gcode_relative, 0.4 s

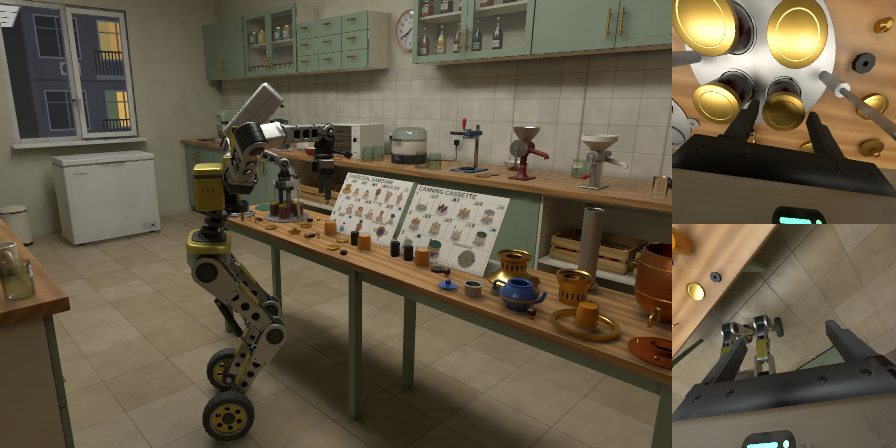R 336 -321 300, 0 0 -100, 0 -100 0, 110. L 278 526 93, -2 -2 -100, 41 -91 0, 66. Base. Camera 35 -1954 616, 20 95 -25, 98 -21 -1

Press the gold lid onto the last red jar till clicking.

T2 G91 G1 X-1.6 Y-1.1 Z6.6 A0.5 B-0.8 C0.0 S66.3
